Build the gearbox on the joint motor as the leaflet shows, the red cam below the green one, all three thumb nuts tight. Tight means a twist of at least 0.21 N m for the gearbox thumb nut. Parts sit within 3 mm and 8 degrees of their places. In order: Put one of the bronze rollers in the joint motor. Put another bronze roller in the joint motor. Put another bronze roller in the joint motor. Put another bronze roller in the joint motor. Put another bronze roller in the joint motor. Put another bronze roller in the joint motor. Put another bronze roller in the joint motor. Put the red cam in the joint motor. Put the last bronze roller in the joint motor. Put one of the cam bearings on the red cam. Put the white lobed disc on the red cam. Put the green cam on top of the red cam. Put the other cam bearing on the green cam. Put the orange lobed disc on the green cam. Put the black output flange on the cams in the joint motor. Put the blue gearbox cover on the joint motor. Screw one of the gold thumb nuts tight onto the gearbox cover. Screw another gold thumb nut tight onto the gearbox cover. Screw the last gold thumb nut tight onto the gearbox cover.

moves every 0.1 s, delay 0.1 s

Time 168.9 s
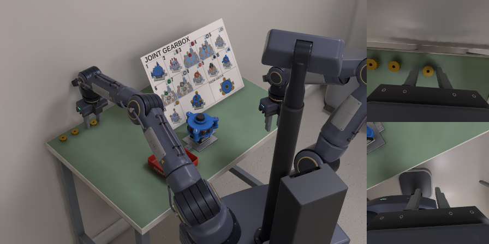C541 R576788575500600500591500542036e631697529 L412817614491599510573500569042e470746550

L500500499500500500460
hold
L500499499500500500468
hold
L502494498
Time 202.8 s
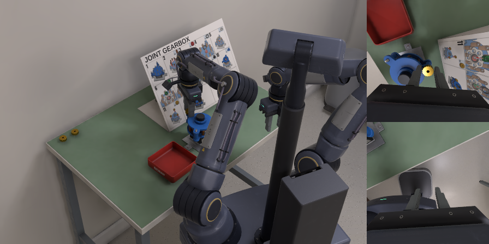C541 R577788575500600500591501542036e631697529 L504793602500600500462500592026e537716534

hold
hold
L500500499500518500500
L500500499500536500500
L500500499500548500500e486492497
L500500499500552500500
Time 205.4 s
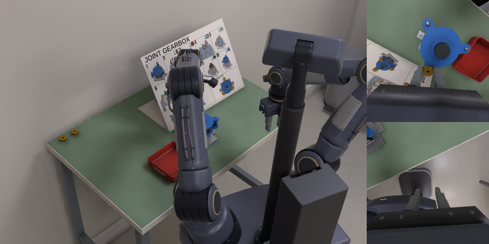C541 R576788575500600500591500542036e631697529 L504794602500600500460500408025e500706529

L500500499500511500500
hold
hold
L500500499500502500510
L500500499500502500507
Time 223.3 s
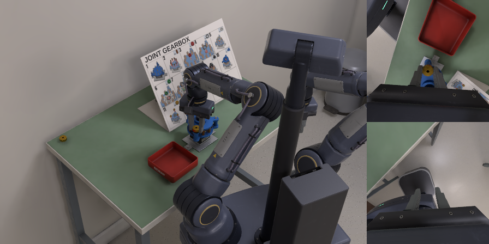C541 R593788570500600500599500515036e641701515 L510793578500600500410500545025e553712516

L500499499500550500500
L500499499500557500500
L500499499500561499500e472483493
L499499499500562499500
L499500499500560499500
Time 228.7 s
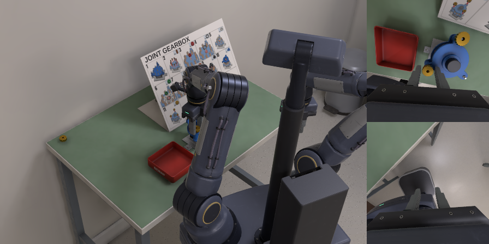C541 R593788570500600500599500515036e641701515 L510793578500600500551500586033e528698511

L500500499500445500500
L500500499500445500500
L499500499500444500500e529516506
L500500498500445500500
L499500499500445500500
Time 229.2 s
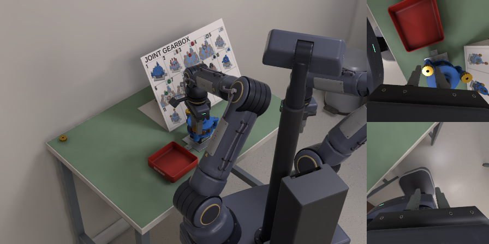C541 R593788570500600500599500515036e641701515 L510793578500600500453500588033e543705513

L499499499500453500500
L499499499500463500467
L500500499500479500500
L499500499
L499500499500499500500
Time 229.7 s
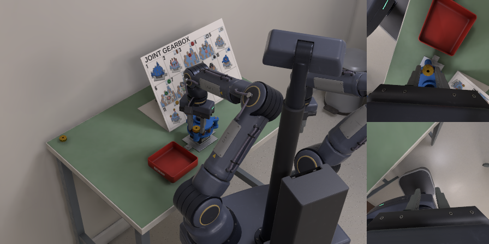C541 R593788570500600500599500515036e641701515 L510793578500600500409500541033e552712516

hold
hold
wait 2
L500500498500518500500e495495498
L500500498500537500500
L499500498500549500500
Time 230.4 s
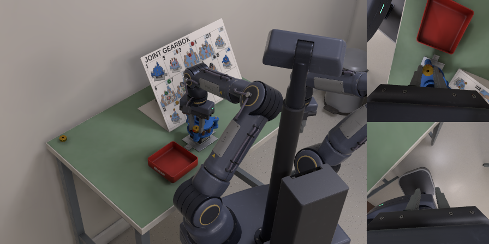C541 R593788570500600500599500515036e641701515 L510793578500600500417500555025e551711516

L499500498500554500500
L499500498500556500500e475485494
L499500499500555499500
L499500499500555499500
L499500499500557500500
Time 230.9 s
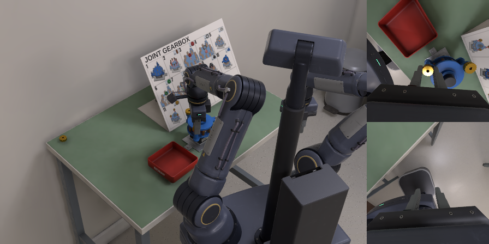C541 R594788570500600500599500515036e641701515 L510793578500600500500500600025e539703512

L499500499500556500500e474490497
L499500499500557499500
L499500499500556499500
L499500500500555500500e477495499
L499500500500557500500
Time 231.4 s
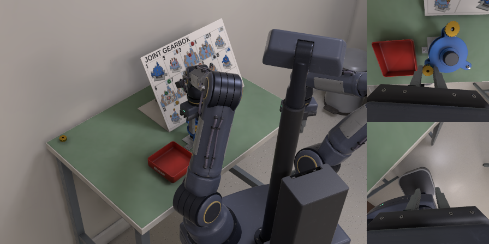C541 R593788570500600500599500515036e641701515 L510793578500600500586500551025e524697510

L500500500500556500500
L500500500500555500500
L500500500500555499500e481499501
L500500500500556500500
L500500500500556500500
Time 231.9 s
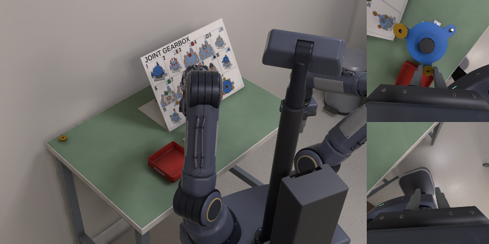C541 R593788570500600500599500515036e641701515 L510793578500600500588500452025e512696510

L500500500500556500500
L501500500500557499500
L501500499500557499500e485502501
L501500499500555499500
L501500499500555500500
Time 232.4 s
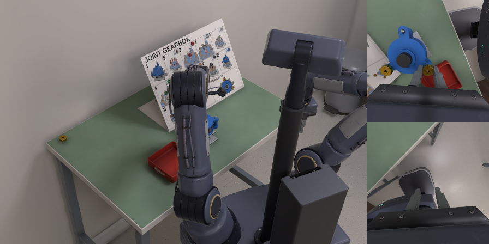C541 R593788570500600500599500515036e641701515 L510793578500600500505500400025e502696510

L501500499500556500500
L501500499500557499500
L501500499499555500500e489502502
L501500498499547500500
L501500498500537500510
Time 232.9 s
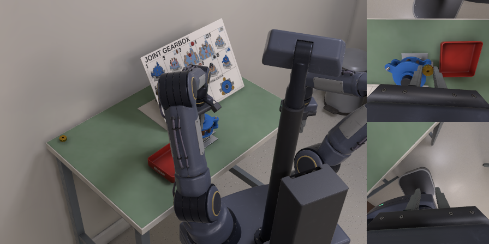C541 R593788570500600500599500515036e641701515 L510793578500600500418500443025e495697511

L500500498500522500508
hold
hold
hold
hold
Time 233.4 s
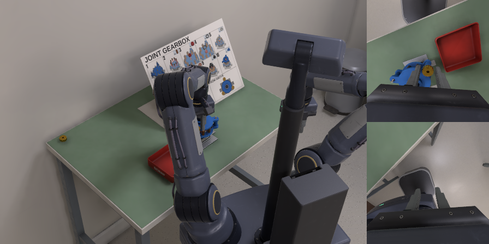C541 R593788570500600500599500515036e641701515 L510793578500600500406500467033e493698511

hold
hold
L500499499500482500500
L500499499500464500500
L501499499500452500500e513497499
L500499499500447500500
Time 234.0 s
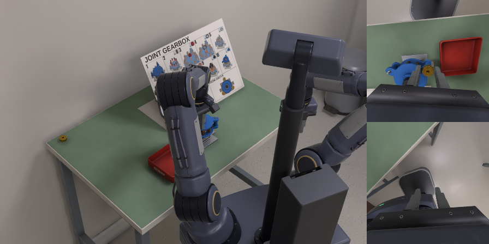C541 R593788570500600500599500515036e641701515 L510793578500600500422500437033e494697511

L500499499500444500500
L499500499500444500500
L500500499500444500500e517498499
L500500499500444500500
L500499499500445500500
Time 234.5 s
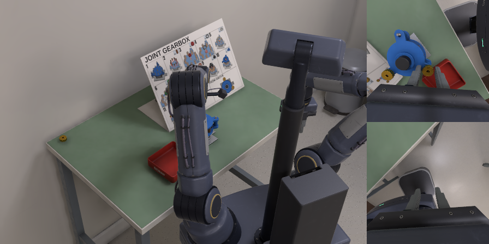C541 R593788570500600500599500515036e641701515 L510793578500600500513500401033e502696510

L499499499500445500500
L500500499500445500500e520500500
L500500499500443500500
L500499499500444500500
L500499499500444500500
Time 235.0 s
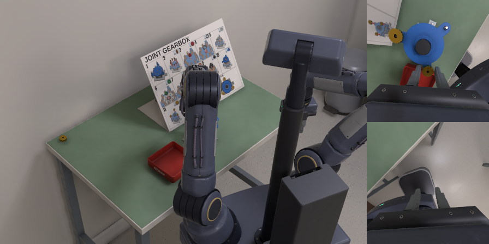C541 R593788570500600500599500515036e641701515 L510793578500600500592500460033e511696510

L500499499500444500500e523502501
L500500499500445500500
L500500499500446500500
L499500498499444500500
L499499498500444500500e528508502
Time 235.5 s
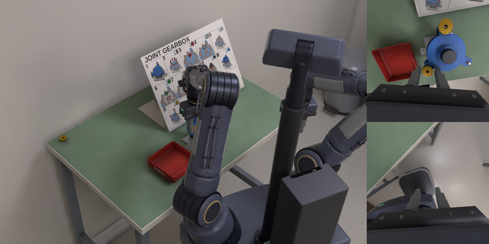C541 R593788570500600500599500515036e641701515 L510793578500600500581500558033e522697510

L500499499500445500500
L500500499500445500500
L499500499500445500500
L499500499500445500500
L500499499500444500500e530515506
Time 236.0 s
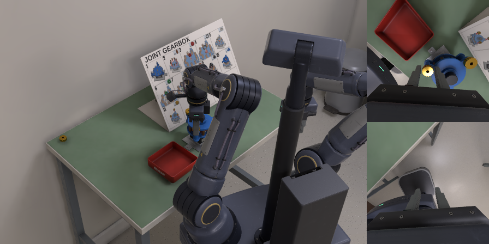C541 R593788570500600500599500515036e641701515 L510793578500600500494500600033e536702512

L500499499500443500500
L500500499500446501500
L499500499500453500500
L499500499500462500467
L499500499500478500500
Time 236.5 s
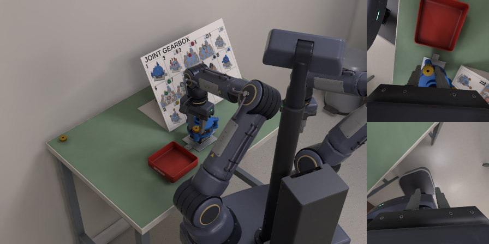C541 R593788570500600500599500515036e641701515 L510793578500600500415500553033e550710515

hold
hold
hold
hold
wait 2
L499499498500518500500
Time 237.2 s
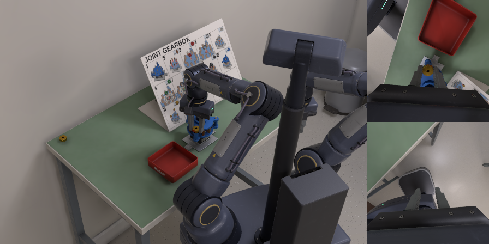C541 R593788570500600500599500515036e641701515 L510793578500600500409500542025e552711516

L499499498500536500500e486489495
L499499498500548500500
L499499498500553500500
L499500499500557500500
L499500499500556499500e474486495
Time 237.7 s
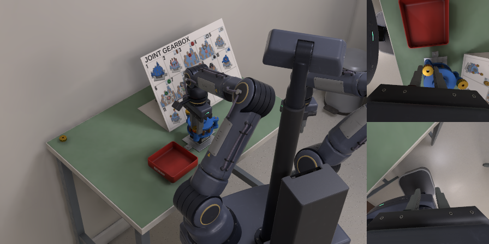C541 R593788570500600500599500515036e641701515 L510793578500600500452500588025e544706514

L499500499500555499500
L499500499500555499500
L499500499500555500500
L499500499500555500500
L499500500500555499500e476494499
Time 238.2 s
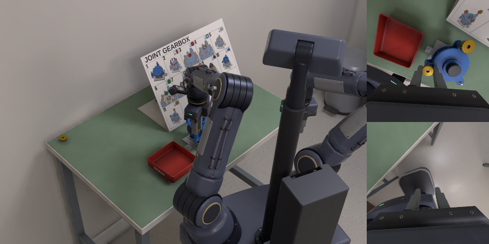C541 R593788570500600500599500515036e641701515 L510793578500600500551500586025e529699511

L499500500500555499500
L499500500500557500500
L500500500500556500500
L500500500500556500500
L500500500500555500500e482499501
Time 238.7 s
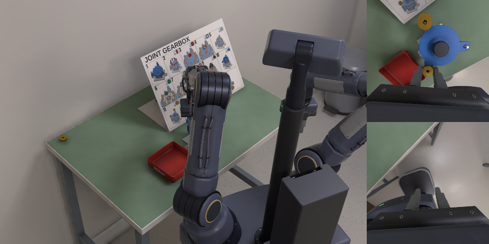C541 R593788570500600500599500515036e641701515 L510793578500600500600500500025e516696510

L500500500500556500500
L500500500500556499500
L500500500500556499500
L501500500500556499500e485501501
L501500500500556499500
